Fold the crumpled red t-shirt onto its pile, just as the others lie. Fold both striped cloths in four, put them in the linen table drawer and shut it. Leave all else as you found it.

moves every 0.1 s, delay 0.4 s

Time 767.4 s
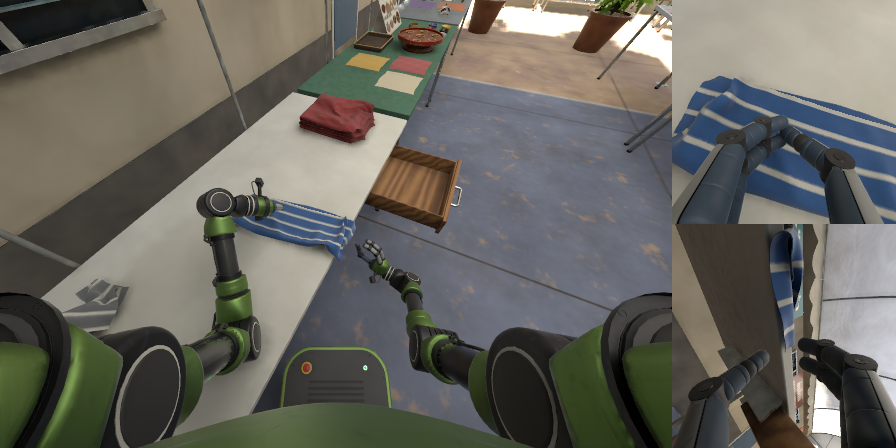C556 R524693357438436546558424471032t500475646i512523646m488524646e558657264 L444655375507577564599500490000t500504645i512496646m488496647e438656269 E500555

R496484499
R500485498
R502486498
R504488497
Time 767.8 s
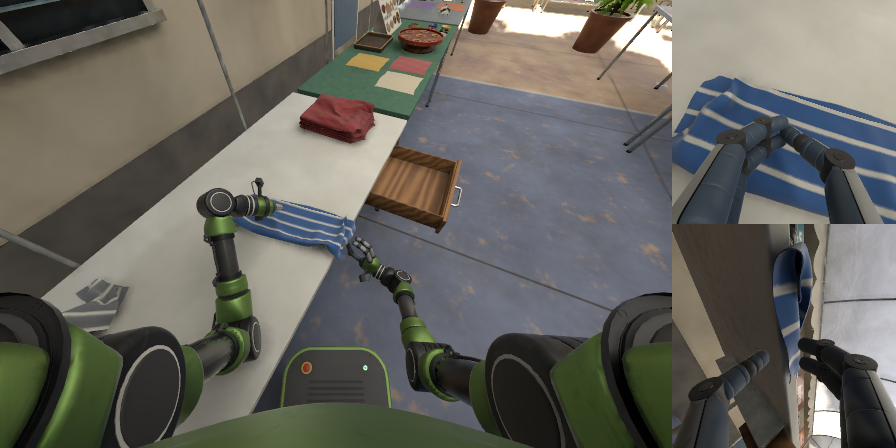C556 R515687356438436546558424471032t500475646i512523646m488524646e555659256 L444655375507577564599500490000t500504645i512496646m488496647e439656269 E500555

R505489497
R505489497
R504489497
R502488498
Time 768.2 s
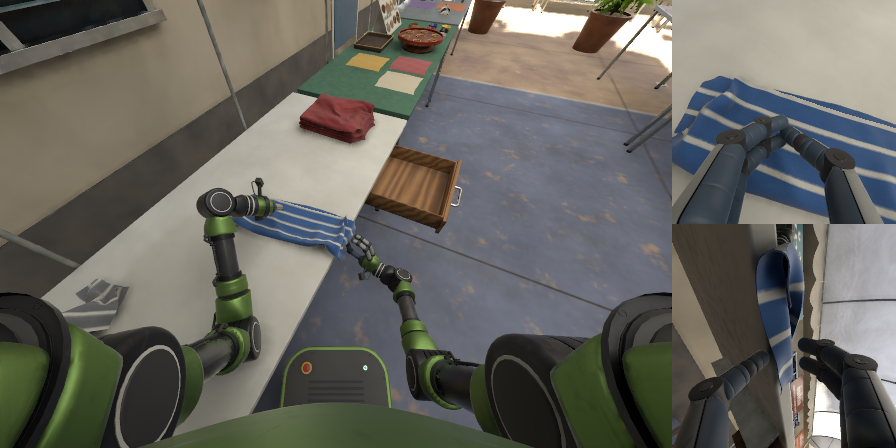C556 R514682356438436546558424471032t500475646i512523646m488524646e555659252 L444655375507577564599500490000t500504645i512496646m488496647e438656269 E500555

R501486499t500504499
R500486499t500507499
R500486500t500509498
R499487500t500513498
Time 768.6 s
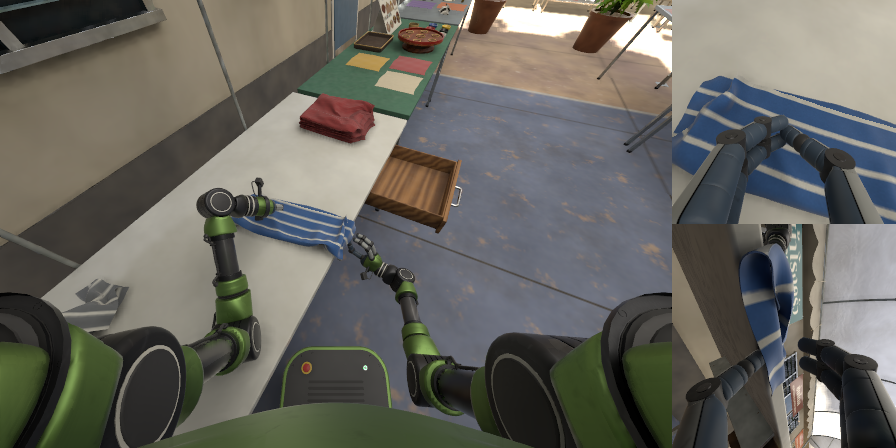C556 R516680355438437546557423471036t500471646i512523646m488524646e555659249 L444655375507577564599500490000t500504645i512496646m488496647e438656268 E500555

Rt500516498
Rt500519497
Rt500521497
Rt500523496
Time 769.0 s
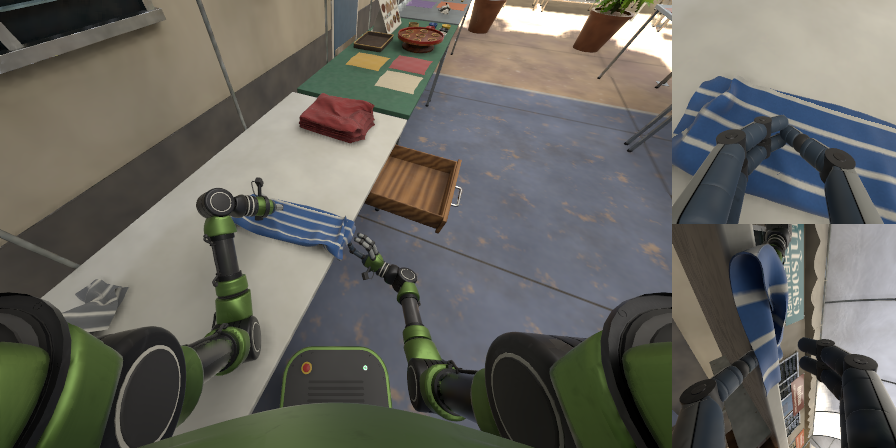C556 R516678354437438547556422472042t500465646i512523646m488524646e554659246 L444655375507577564599500489000t500504645i512496646m488496647e438656268 E500555

Rt500525495
Rt500527494
Rt500528494
Rt500530493
Rt500531492
Rt500532491
Rt500533491
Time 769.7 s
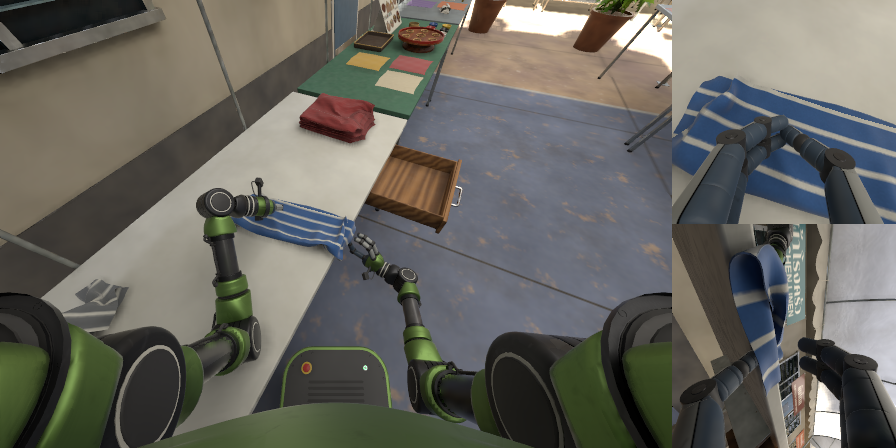C556 R516678354436439547555421472041t500466647i512523646m488524646e555659245 L444655374507577563599500490000t500504645i512496646m488496647e438656268 E500555

Rt500533490
R499490500t500534490
R499492500
R500497500t500534489
R501501499
R502501498t500532488
R503506497t500497500 L501500499
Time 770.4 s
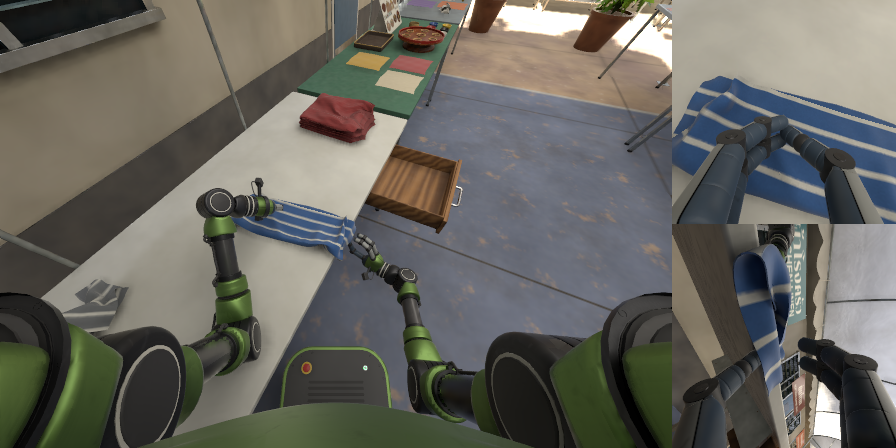C556 R516679354436439547555421472038t500468647i512523646m488524646e555659245 L444655374507577563599500490000t500504645i512496646m488496647e439656267 E500555

R503502499t500480507
R503496500t500478508
R501491499t500486504
R501489498
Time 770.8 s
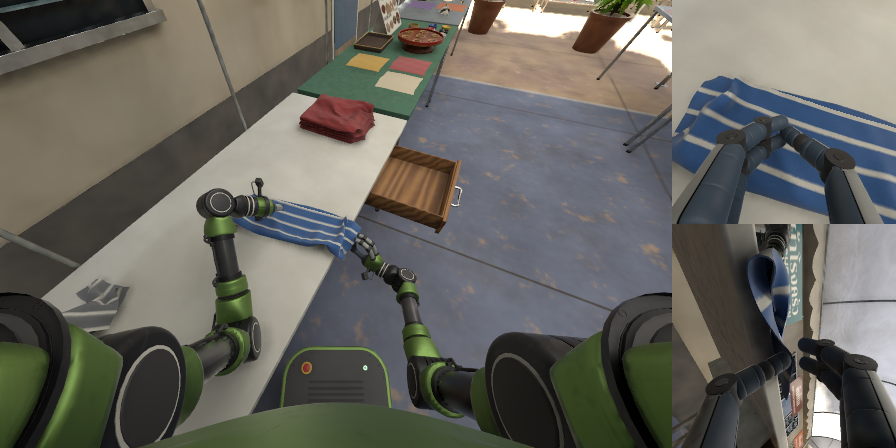C555 R516679355438437546557423471007t500500637i512523646m488524646e555659248 L444655375507577564599500490000t500504645i512496646m488496647e438656269 E500555

R500489499t500497501
R500491499
hold
hold
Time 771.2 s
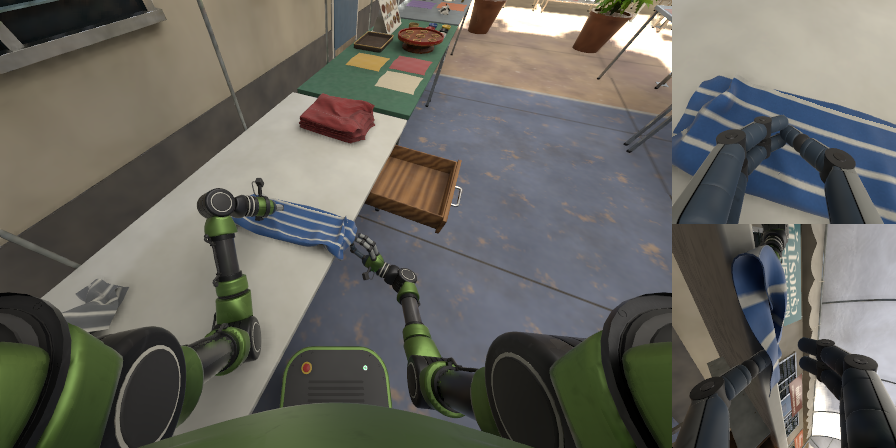C556 R517678354438436546558424471030t500477645i512523646m488524646e555659248 L444655375507577564599500490000t500504645i512496646m488496647e439656268 E500555

R500498499
hold
hold
hold
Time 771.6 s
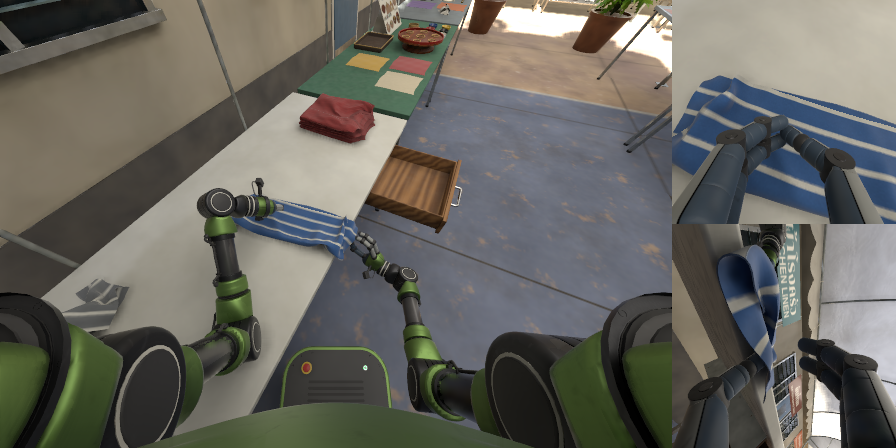C556 R517676354438436546558424471032t500475646i512523646m488524646e555660247 L444655375507577564599500490000t500504645i512496646m488496647e439656269 E500555

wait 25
R499500500t500506500i500496500m500496500
R499501500
R498502500t500506500i500495500m500495500
R498503500t500506500i500495500m500496500
R498503500t500506500i500495500m500496500
R498503500t500506500i500495500m500495500
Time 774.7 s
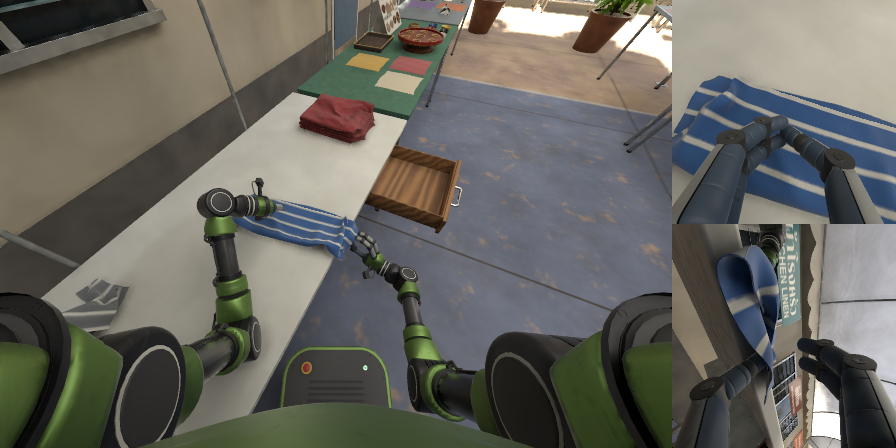C556 R517676354438436546558424471028t500477646i512522646m488522646e555660246 L444655375507577564599500490000t500504645i512496646m488496647e439656269 E500555

R498502501t500506500i500495500
R498502501t500506500i500495500m500495500
R498502501t500506500i500495500m500495500
R497502500t500506500i500495500m500495500
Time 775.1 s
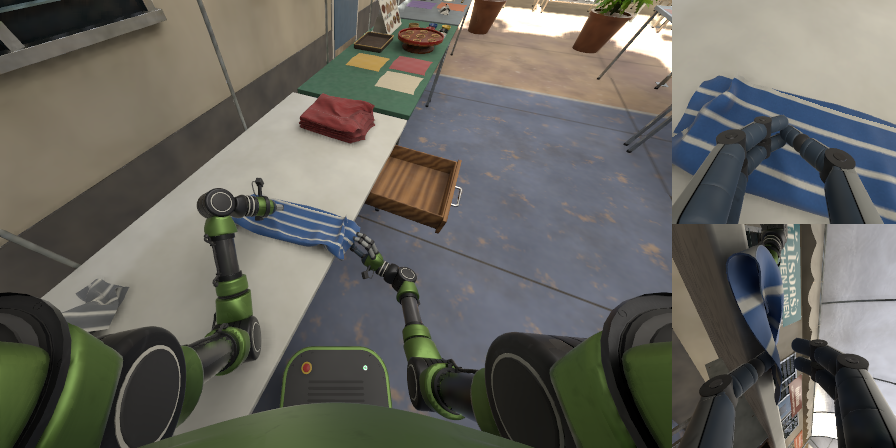C556 R516677355438436546558424471015t500485646i512516646m488517646e555660247 L444655375507577564599500490000t500504645i512496646m488496647e439656269 E500555

R497502500t500506500i500495500m500495500
R497502500t500506500i500495500m500495500
Ri500494500m500495500
Rt500503498i500493499m500494499
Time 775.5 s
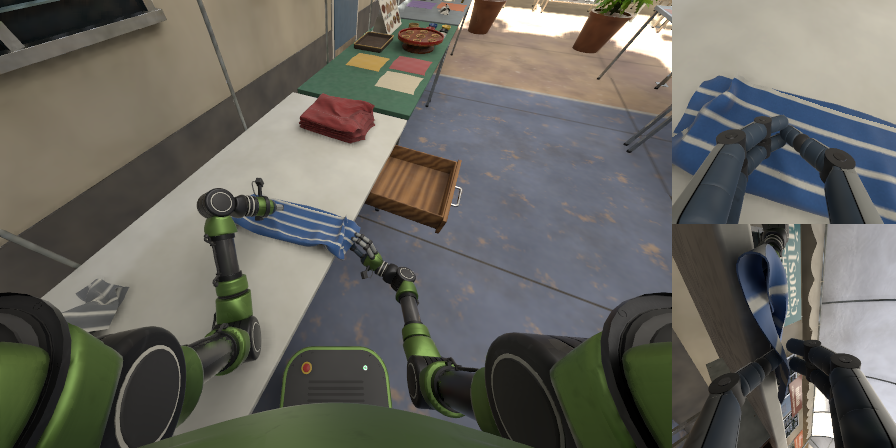C556 R516678355438436546558424471002t500492646i512510647m488512647e555659248 L444655375507577564599500490000t500504645i512496646m488496647e439656269 E500555

Rt500503498i500491498m500493499
Ri500496498m500492499
hold
Rt500517492i500487494m500489495
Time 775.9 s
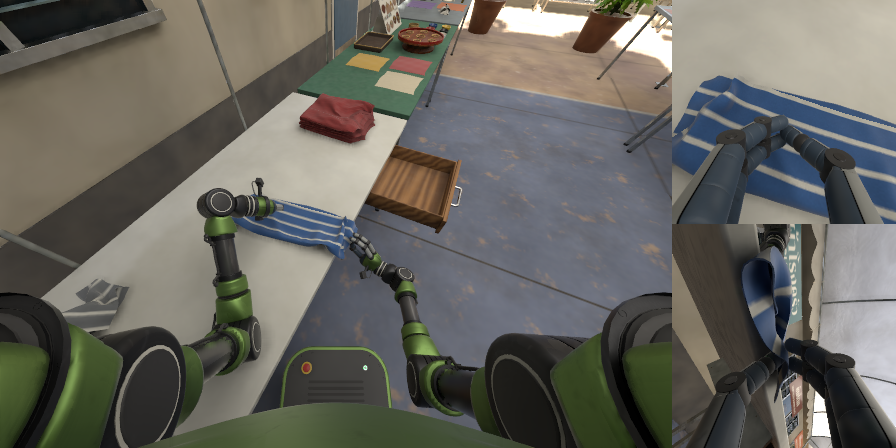C556 R515678355438436546558424471000t500494648i512509648m488509648e555659249 L444655375507577564599500490000t500504645i512496646m488496647e439656269 E500555

Rt500528484i500478489m500481489
Rt500535475i500471483m500474483
Ri500472484
hold
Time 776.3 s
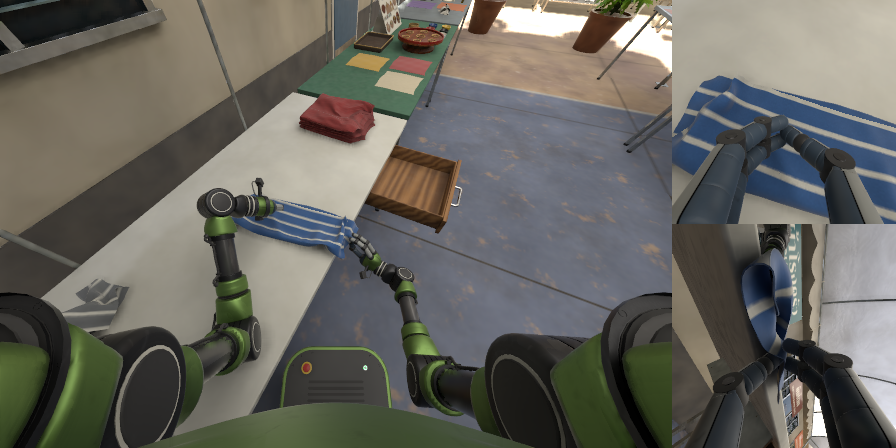C556 R515678355438436546558424471000t500492647i512507648m488505648e555659249 L444655375507577564599500490000t500504645i512496646m488496647e439656269 E500555

Rm500475485
hold
hold
hold
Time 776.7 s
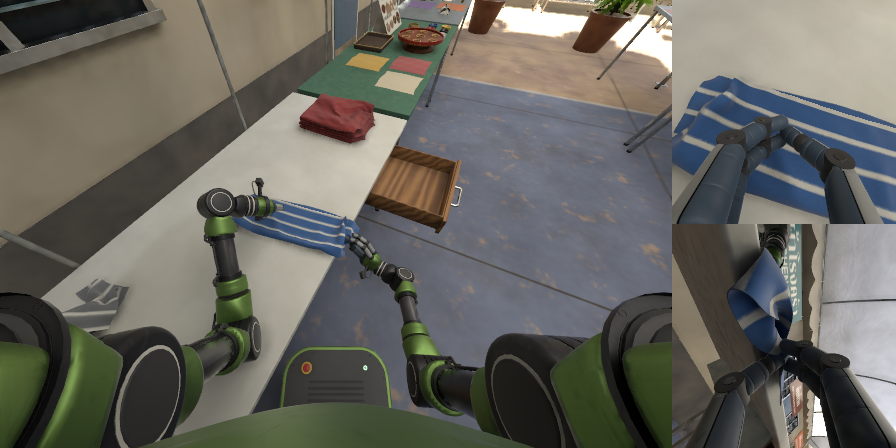C556 R515678355438436546558424471000t500495646i512503646m488504647e555659249 L444655375507577564599500490000t500504645i512496646m488496647e439656269 E500555

R502500499
R503501498
R506502497
R509503495
R512504493
R514505492
R514505492
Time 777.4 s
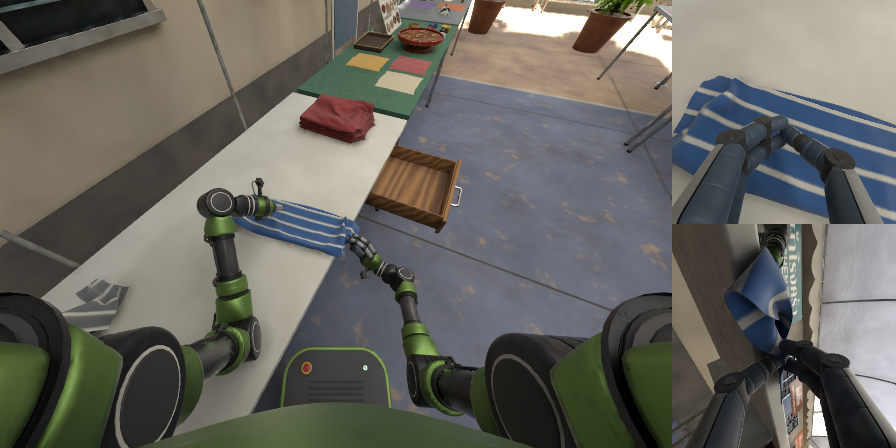C556 R515679355438436546558424471000t500495646i512503646m488504647e555659249 L444655375507577564599500490000t500504645i512496646m488496647e439656269 E500555

R514506493
R512508494
R510511495
R508513496
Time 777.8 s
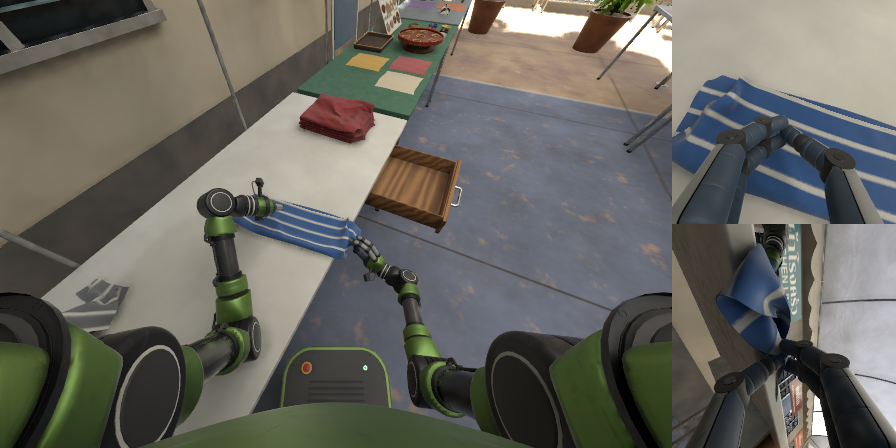C556 R519680353438436546558423471000t500495646i512503646m488504647e555659248 L444655375507577564599500489000t500504645i512496646m488496647e439656269 E500555

R506515496
R505516496
R504517497
R504516498
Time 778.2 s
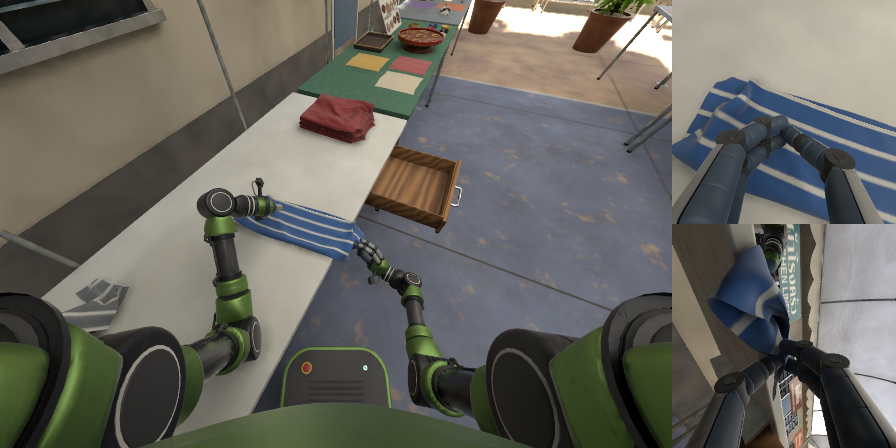C556 R523683352438436546558424471000t500495646i512503646m488504647e555659248 L444655375507577564599500490000t500504645i512496646m488496647e439656269 E500555

R503514498
R502511498
R501507498
R501504499
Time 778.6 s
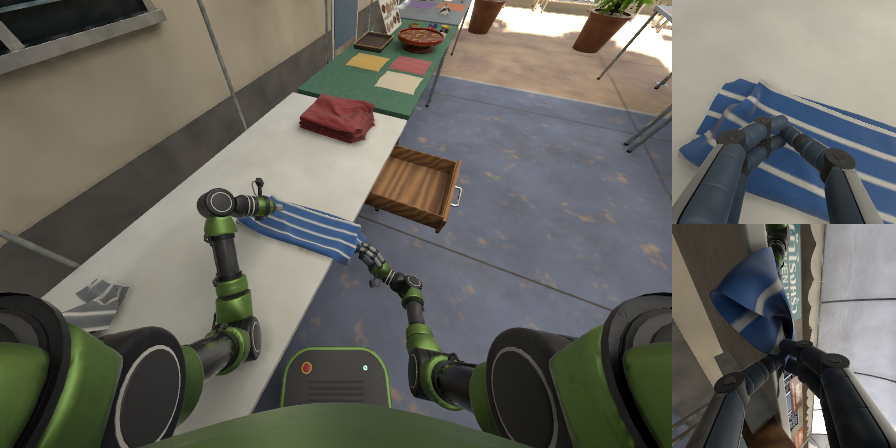C556 R524688351438436546558424471000t500495646i512503646m488504647e556659251 L444655375507577564599500490000t500504645i512496646m488496647e439656269 E500555

hold
hold
hold
hold
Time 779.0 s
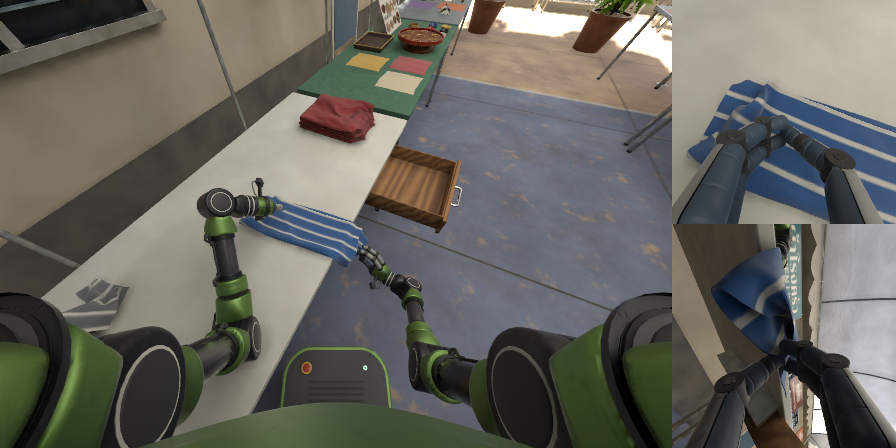C556 R525692350438436546558424471000t500495646i512503646m488504647e557659254 L444655375507577564599500490000t500504645i512496646m488496647e438656269 E500555

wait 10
R496501501 L503504499
R492504503 L506509498
R485507507 L510516497
R481510509 L512521497501500500500
R478510511 L512523497
R478509510 L510522497
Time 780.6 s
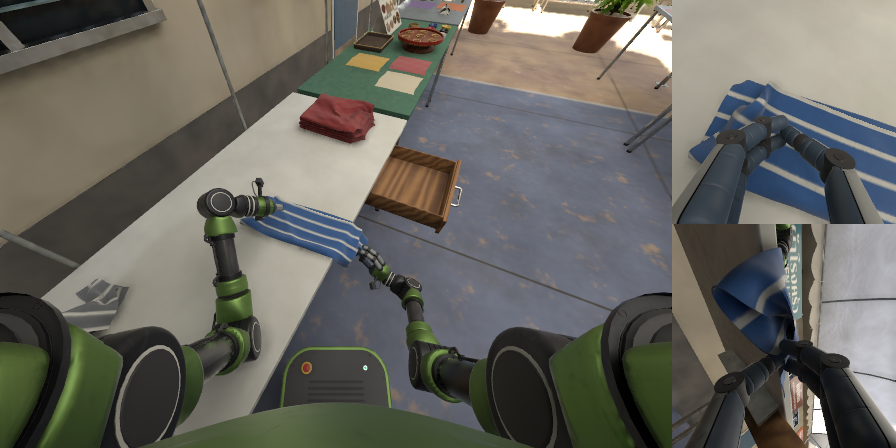C556 R525692350438436546558424471000t500495646i512503646m488504647e557659255 L444655375507577564599500490000t500504645i512496646m488496647e439656269 E500555

R480506509 L506517497
R483503507 L504514498
R485502507 L502510499
R487501506 L501509499
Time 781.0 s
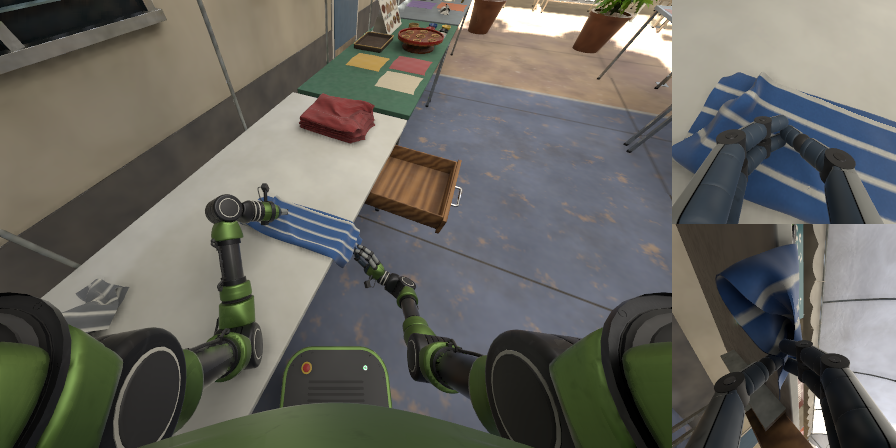C556 R519695353438436546558424471000t500495646i512503646m488504647e557658260 L448661375507577564599500490000t500504645i512496646m488496647e440657265 E500555

R488500506 L500507499
R489500504 L500507499
R492500503 L500505499
R494500502t500533477
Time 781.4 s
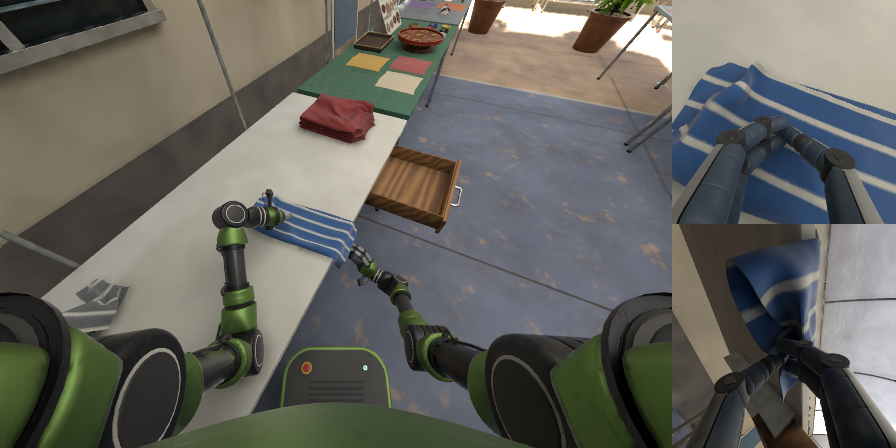C556 R514697356438436546558424471000t500495646i512503646m488504647e555657266 L449667374507576564599500490000t500504645i512496646m488496647e441658262 E500555

L500501499t500498499m500504499
Lt500487493i500510495m500513494
Lt500477485i500519489m500521488
R500499500 Lt500472480i500523486m500525484
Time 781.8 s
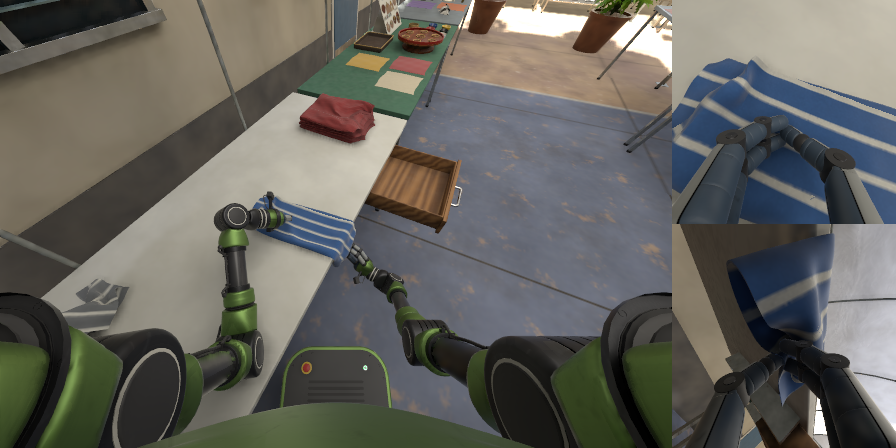C556 R510697358438436546558424471000t500495646i512503646m488504647e555656268 L449669374507576564599500490000t500504645i512496646m488496647e441658261 E500555

Lt500475482m500524485
Lt500478484m500521487
Lt500479485i500519489
hold
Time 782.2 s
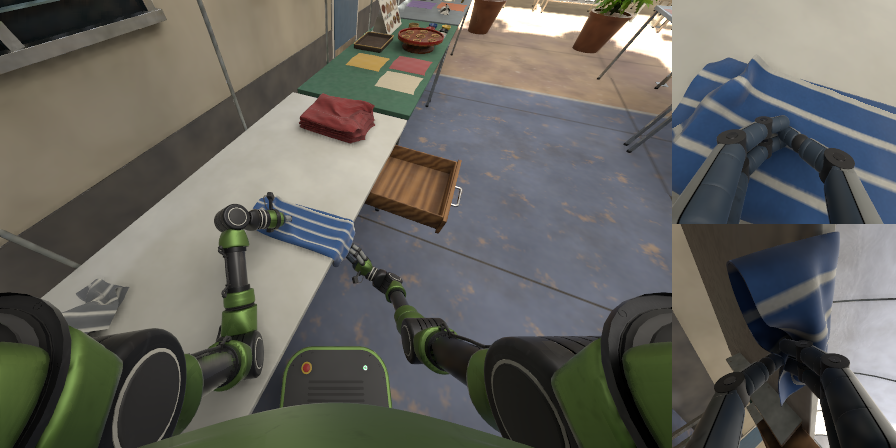C556 R509697358438436546558424471000t500495646i512503646m488504647e554656269 L449669374507576564599500489000t500501643i512498645m488499646e441658261 E500555

Lt500481487i500516490m500516490
Lt500486491i500512493m500511493
Lt500491494i500508496m500507496
Lt500495497i500504498m500504498
Lt500501500i500501500m500500499
Rt500529480i500478487m500479487 Lt500506502i500496502m500495502
R499499500t500513490i500492494m500492494 Lt500506502
R498499500t500493498i500509499m500508499 Li500496501
Rt500486500i500514500m500513500 Lt500494497i500506497m500507497
R498499500t500485501i500516501m500514501 Lt500483489i500515491m500516491
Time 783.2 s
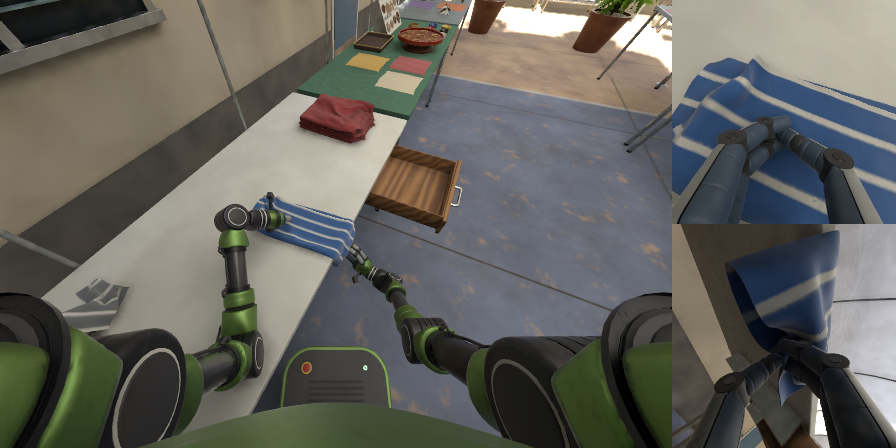C556 R509697358438436546558424471000t500495646i512503646m488504647e554656269 L449669374507576564599500490000t500500641i512498645m488500645e441658261 E500555

R498499500i500510501m500509501 Lt500478484i500520487m500521487
R498499500t500497501i500504501 Lt500479485i500519488
R498500500i500500501m500501500 Lt500480486
R498500500t500503499i500498499m500498499 Li500517491
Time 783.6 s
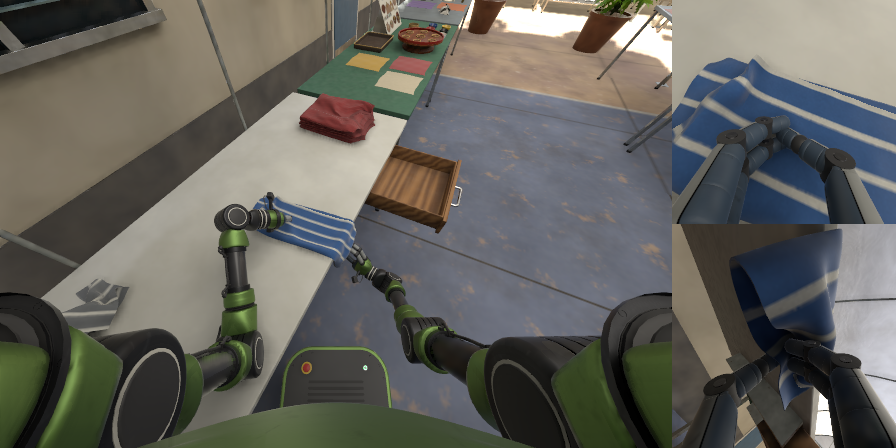C556 R509697358438436546558424471009t500486645i512512646m488513646e554656269 L449669374507576564599500490000t500500641i512498645m488500645e441658261 E500555

Rt500507497i500494498m500494498 Lt500485490i500513493m500513492
R499499500t500508497i500494498m500493498 Lt500490494i500508496m500508495
Rt500505498i500496499m500495499 Lt500496497i500504498m500503498
Rt500501500i500499500m500499500 Lt500501501i500499501m500499501
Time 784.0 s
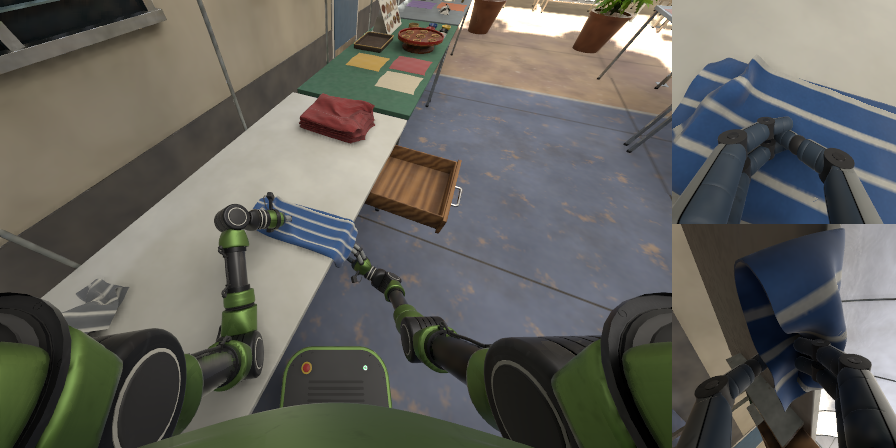C556 R508697359438436546558424471021t500480646i512519647m488519646e554656270 L449669374507576564599500490000t500498640i512501643m488502643e441658261 E500555

Rt500498501i500501501m500501501 Lt500507503i500495503m500495503
Rt500497502i500502501 Li500495502m500495502
Lt500505502i500497501m500498501
Rm500501501 Lt500494497i500506497m500508497
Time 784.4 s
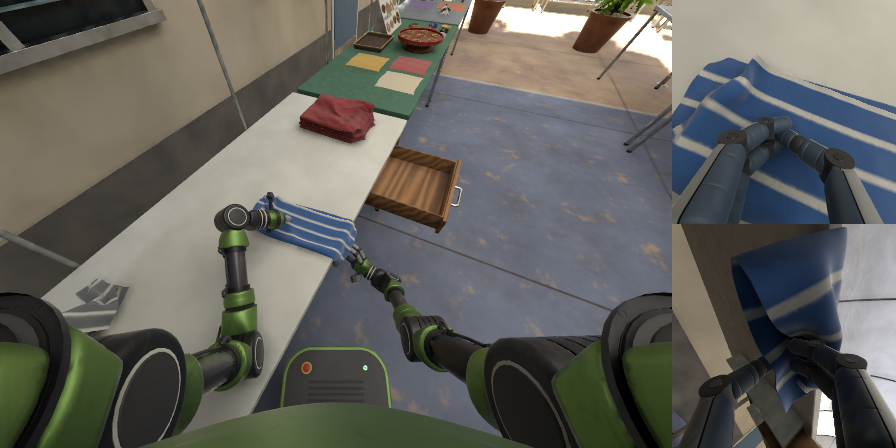C556 R508697359438436546558424471008t500488643i512513645m488512645e554656270 L449669374507576564599500490000t500499640i512499644m488501644e441658261 E500555

Lt500483490i500515491m500516491
R501500499500500499500 Lt500478485i500520488m500521487
R503501498499500498500t500499500
R506503496498500497500 Lt500480486
R509504495498500495500
R512507493497500494500 Lt500482488i500515491m500515490
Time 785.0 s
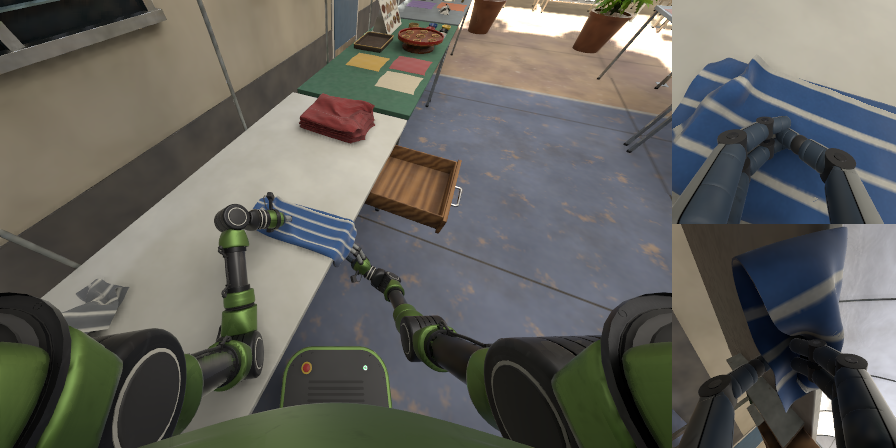C556 R508697359438436546558424471013t500485645i512515646m488514646e554656270 L449669374507576564599500490000t500499640i512499644m488501645e441658261 E500555

R515508492496500492500 Lt500487492i500511494m500510493
R517510491495500491500 Lt500493496i500506497m500506497
R519509491496500491500 Lt500499499i500501499m500501499
R520509492496500492500 Lt500505502i500497502m500497502
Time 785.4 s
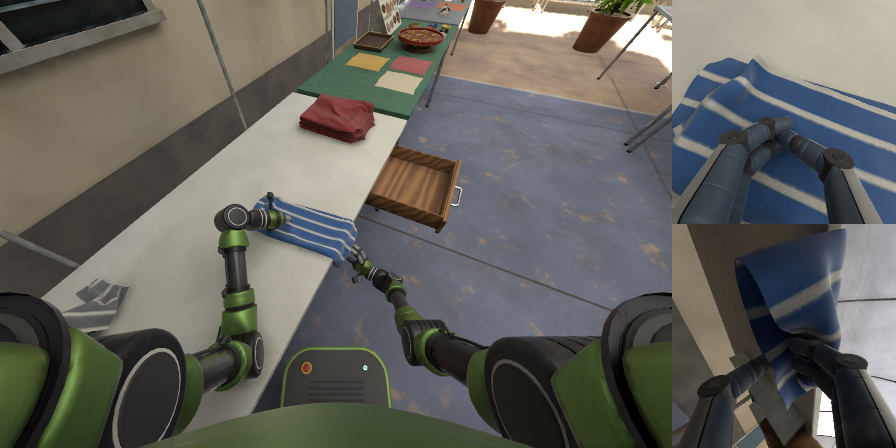C556 R509698358436439547556421473014t500484645i512515646m488514646e554656267 L449669374507576564599500489000t500498640i512501643m488503644e441658261 E500555

R520509492497500493500t500497501i500503501m500504500 Lt500507503i500495503m500495503
R520508493497500494500 Lm500495502
R521508493498500495500 Lt500501500i500501499m500502499
R520507493498500496500 Lt500489494i500511494m500512494
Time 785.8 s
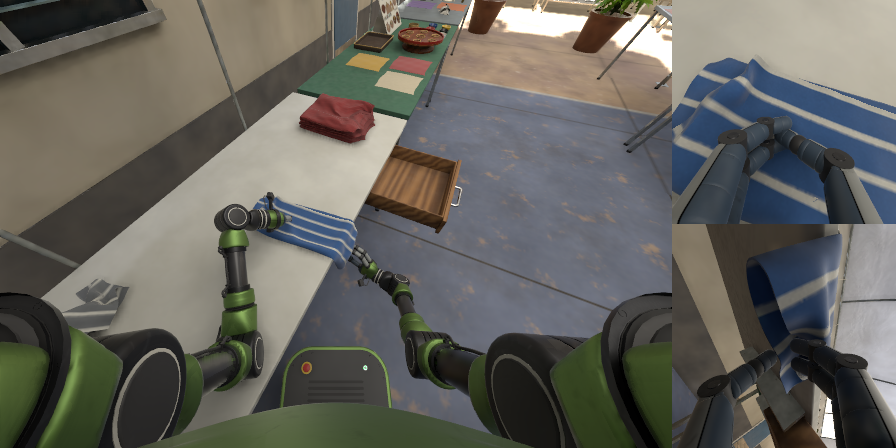C556 R514701356431447549548416476014t500484645i512515646m488514646e556658261 L449669374507576564599500489000t500499640i512499644m488501644e441658261 E500555

R519506494498500496500 Lt500479486i500519488m500520488
R515505495 Lt500479485i500519488m500520487
R512503496499500498500 Lt500480486
R507502497
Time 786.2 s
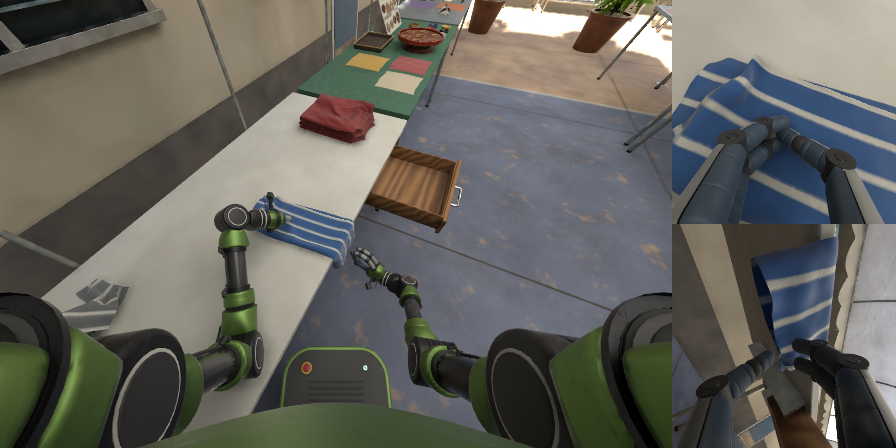C556 R520705354427454551542412479019t500481646i512517647m488518646e557658257 L449670374507576564599500489000t500501641i512498646m488500645e441658261 E500555

R504501498500500499500 Lt500483489i500515491m500515491
Lt500488492i500511494m500510494
Lt500493496i500506497m500505497
Lt500499500i500501500m500501500
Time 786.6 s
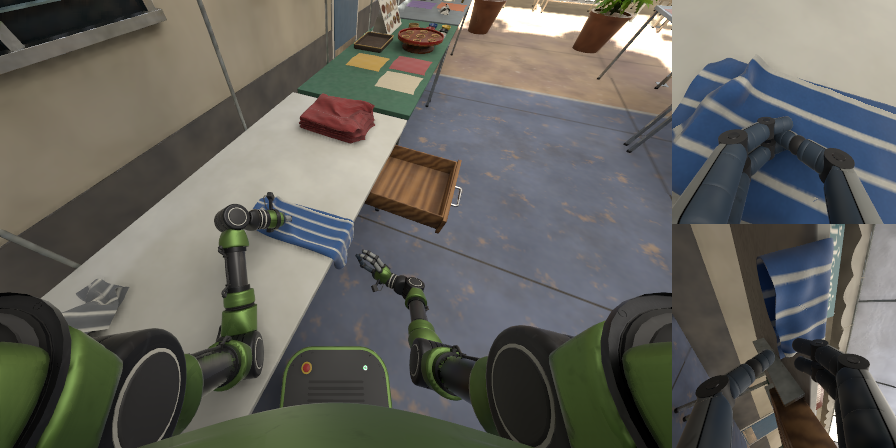C556 R525707352426457552539410481020t500481646i512518647m488518646e558659256 L449669374507576564599500489000t500498639i512501643m488503643e441658261 E500555

Lt500505502i500497502m500497502
Lt500507503i500495502m500495502
Lt500507503m500495502
Rt500492500i500509500m500508500 Lt500495497i500505497m500506497
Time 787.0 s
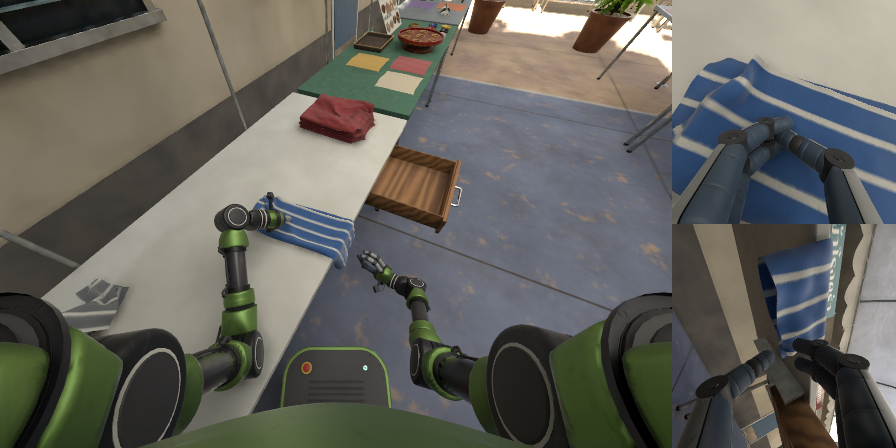C556 R526707352425458552538409481020t500481646i512518647m488518646e558659256 L449669374507576564599500490000t500498640i512500644m488501644e441658261 E500555

Rt500483500i500517500m500516500 Lt500485490i500515491m500516491
Rt500484500i500516500m500516500 Lt500479485i500520488m500521487
Lt500480487
hold
hold
